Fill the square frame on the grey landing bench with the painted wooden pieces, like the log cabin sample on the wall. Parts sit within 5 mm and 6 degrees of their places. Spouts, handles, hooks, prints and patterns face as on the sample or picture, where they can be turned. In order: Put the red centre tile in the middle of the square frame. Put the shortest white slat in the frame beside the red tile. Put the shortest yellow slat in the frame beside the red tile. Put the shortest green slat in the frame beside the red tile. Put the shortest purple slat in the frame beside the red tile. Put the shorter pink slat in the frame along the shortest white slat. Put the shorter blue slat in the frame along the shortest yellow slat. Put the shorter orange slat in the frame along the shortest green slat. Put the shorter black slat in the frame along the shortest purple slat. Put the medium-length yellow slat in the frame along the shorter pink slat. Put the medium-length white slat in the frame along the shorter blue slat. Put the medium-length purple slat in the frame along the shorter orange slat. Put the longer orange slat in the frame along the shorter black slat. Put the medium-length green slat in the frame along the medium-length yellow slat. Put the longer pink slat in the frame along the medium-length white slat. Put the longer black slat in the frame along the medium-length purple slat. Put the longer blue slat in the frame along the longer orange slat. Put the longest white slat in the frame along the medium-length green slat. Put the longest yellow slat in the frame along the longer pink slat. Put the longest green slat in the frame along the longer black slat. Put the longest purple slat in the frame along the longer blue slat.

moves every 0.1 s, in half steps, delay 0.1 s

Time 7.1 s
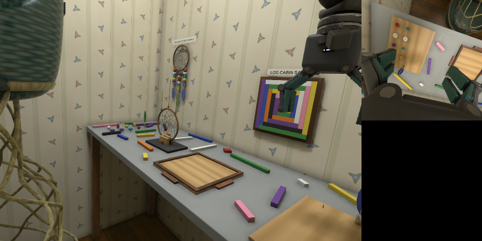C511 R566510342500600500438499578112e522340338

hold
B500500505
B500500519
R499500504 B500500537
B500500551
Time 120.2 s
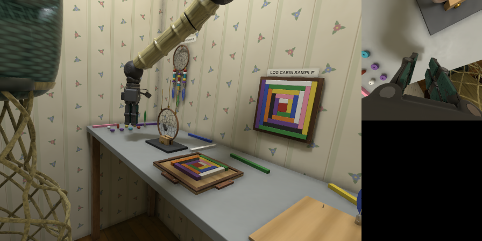C511 R440546485499600500507500400030e522417438

R412516594500458500500e413534569
R412514598500458500500e411538566
R413520600503460501500e412544559
R416522600503462501500e411548554
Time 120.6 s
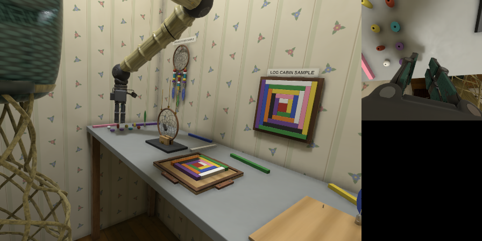C511 R421549505499600499537499407030e502426453

R417526598503464501500
R422522602503466501500e404552542
R426530597502470499500e406564534
R432526593503476501500e407556528
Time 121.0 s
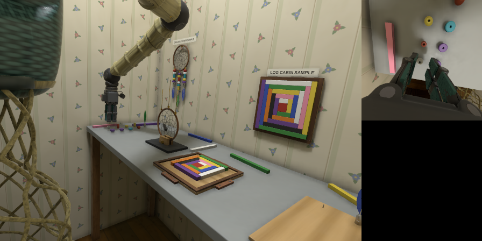C511 R403555527498600498560500420030e481438462

R450524568503482501500e427542519
R472514545503490498500e452528510
R490508522503496498500
hold
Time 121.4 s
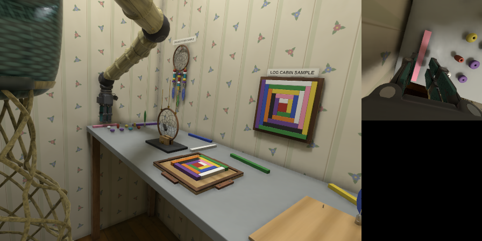C511 R392559540499600499569500428030e469446466

hold
hold
hold
hold
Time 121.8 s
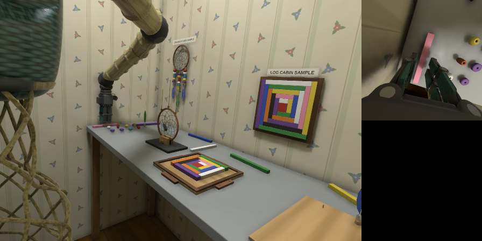C511 R393559540499600499569500428030e469446465

R502500499
hold
R502498499
hold
hold
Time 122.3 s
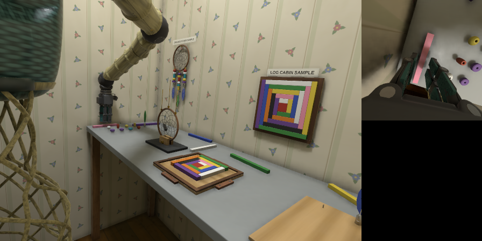C511 R393559540499600499569500428030e469445465

hold
R500508500
R500516500
R497522499
R498520501
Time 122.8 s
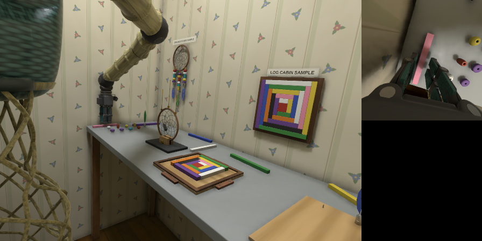C511 R393561540499600499569500428030e468447465

R500516500
R502510499501500502500
hold
R500502500500500500470
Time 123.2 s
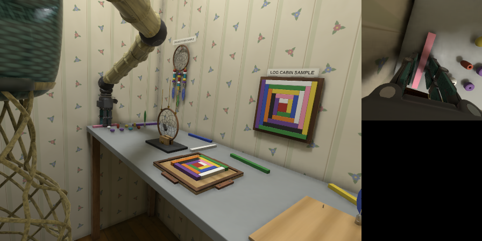C511 R393565540498600500569501428030e468449465

hold
hold
hold
R500496500
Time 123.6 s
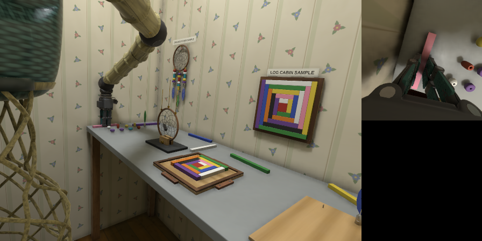C511 R393565540499600499569501428015e468449465

R502484499
R508468490500504500500e521480499
R536452464501518502500e566452485
R568444435502534503500e604432474
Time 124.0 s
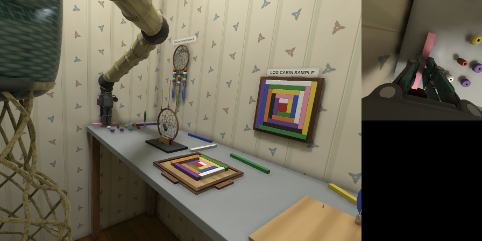C511 R396559536499600500565501424015e474443464

R585442420502542503500e614422463
R585450413500544504500
R583454417500548504500e605434450
R581466413501552506500e603448442
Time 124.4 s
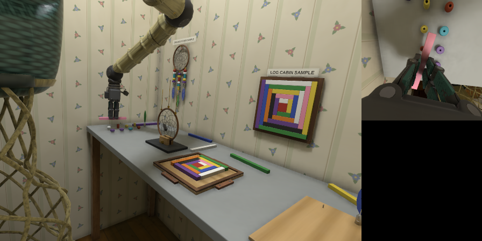C511 R414548519496600504537505407015e498427455

R585468413501554506500e601448436
R587470412500554507500e600452430
R584474411501556509500e595462426
R580482412499558510500e592472420
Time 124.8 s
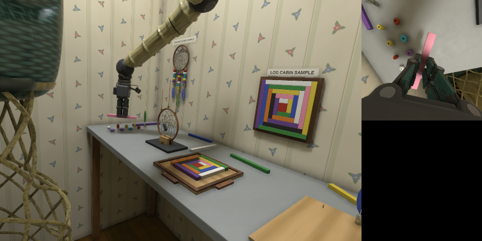C511 R432541500493599509497509400015e519417441

R583484414499560510500e591480414
R583488414499560510500e593490403
R582490412499562510500e593500394
R581490413497560511500e587504389
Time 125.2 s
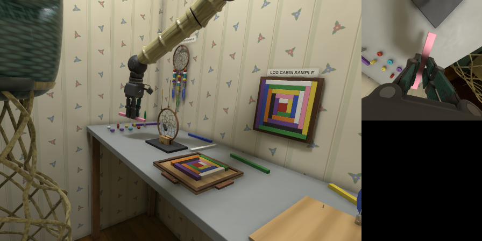C511 R449538482490599513453507412015e539414420

R582492415497560511500e582508382
R580496416498560513500e576516374
R580500416497562514500e570520366
R582502415497562514500e564524355
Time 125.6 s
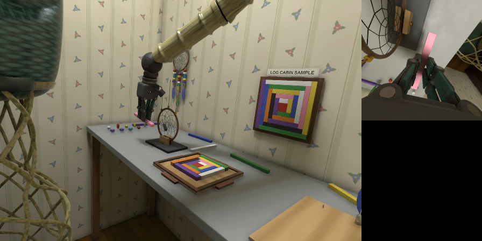C511 R467537463487598517419500442015e556417392

R580504416496560512500e556524351
R580506416494558513500e544524349
R580510416494558513500e535526343
R580512416494558513500e524524343
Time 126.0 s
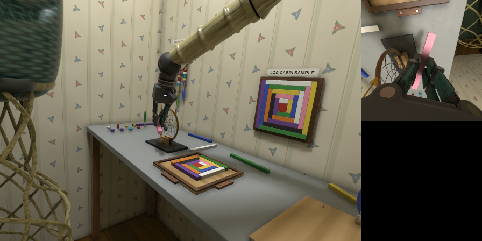C511 R485538445486597520402489483015e566423359

R582514415494556513500e510526344
R582516415492556514500e502520342
R583520414491554512500e491518351
R582524415490552511500e482522359
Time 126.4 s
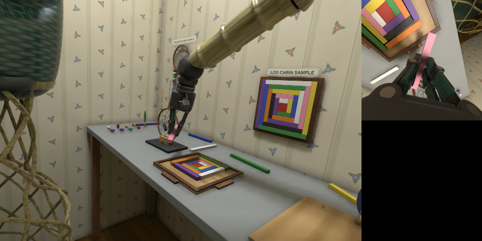C511 R503542426484596522406479525015e567428324

R583528417491550508500e476520365
R584532416491550508500e469522376
R584536416492546510500e464520384
R579540419492542510500
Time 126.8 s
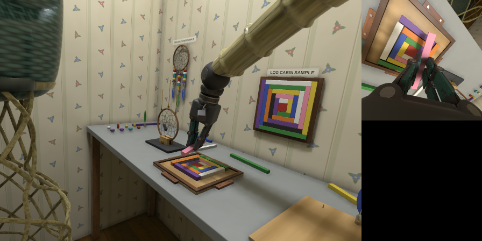C511 R522549408485596521423475559015e560432296

R571540428493536507500
R559538443495528503500
R539528464497518502500
R522518479498510501500
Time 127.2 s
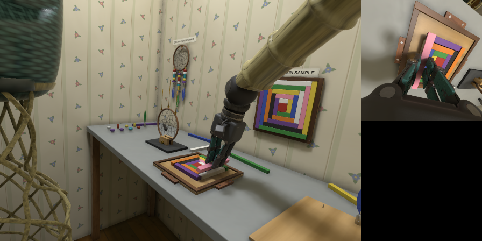C511 R534557395485597521439474575015e555435283

R508508490
hold
hold
hold
hold
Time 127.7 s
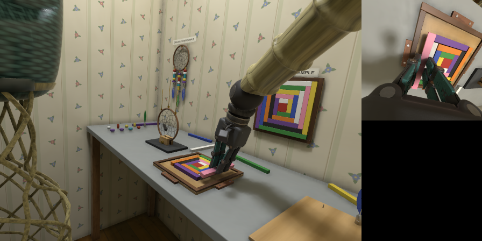C511 R536558394485597521440474576015e554435282

hold
hold
R497498502
hold
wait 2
